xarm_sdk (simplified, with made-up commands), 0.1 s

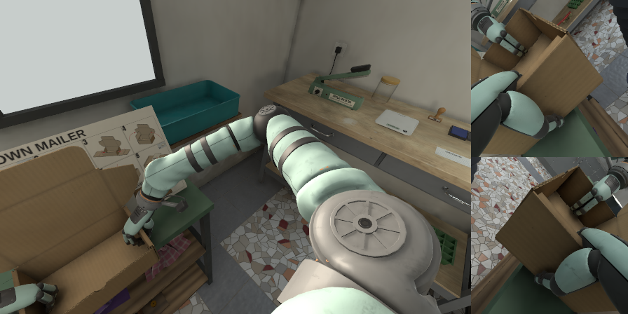R 435 -94 878, 0 0 -100, 0 100 0, 3, tips 13 31 103, 18 46 104, 5 47 104. L 434 130 876, -1 0 -100, -1 100 0, 3, tips 13 -31 103, 18 -47 104, 3 -48 104. Base. Head -45 38. Camera 99 -65 1419, 50 -55 -66, -70 -71 6
right.set_servo_cartesian([434.7, -94.1, 877.7, -179.7, 0.0, 180.0])
right.set_gripper_position(31)
right.move_thumb(12.9, 30.7, 103.5)
right.move_index(17.7, 45.9, 103.9)
right.move_middle(5.0, 46.7, 103.5)
left.set_servo_cartesian([433.6, 129.8, 875.8, 179.8, -0.4, -179.4])
left.set_gripper_position(32)
left.move_thumb(13.1, -31.5, 103.4)
left.move_index(17.8, -46.7, 103.7)
left.move_middle(3.2, -47.6, 103.6)
base.move(0.0, 0.0, 0.0)
head.move(-45.0, 38.1)

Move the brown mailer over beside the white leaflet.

right.set_servo_cartesian([434.7, -94.3, 877.7, -180.0, 0.0, 180.0])
right.set_gripper_position(0)
right.move_thumb(18.7, 67.3, 80.0)
right.move_index(15.9, 22.0, 89.8)
right.move_middle(3.7, 36.2, 97.7)
left.set_servo_cartesian([433.7, 131.6, 875.6, 180.3, -0.3, -179.4])
left.set_gripper_position(0)
left.move_thumb(18.1, -66.5, 81.4)
left.move_index(16.0, -24.7, 90.7)
left.move_middle(4.5, -36.6, 97.6)
base.move(0.0, -42.2, 0.1)
head.move(-44.8, 38.1)
